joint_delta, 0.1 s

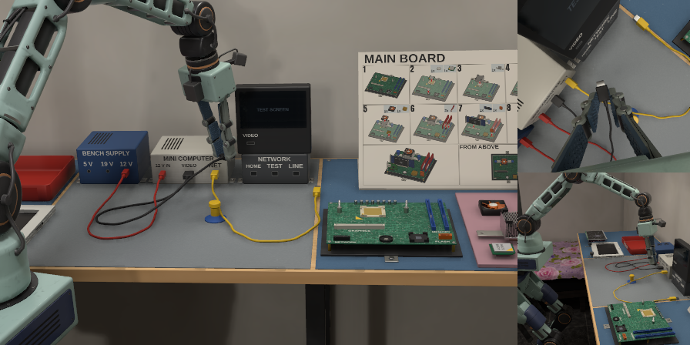R joints 0 41 -15 74 7 54 9, 669 -120 118, 19 -10 -98, -39 -92 2, 20. Torso joints 278. Camera -881 -756 682, 88 32 -35, 33 -94 -4

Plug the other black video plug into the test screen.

R548520536458503511388480
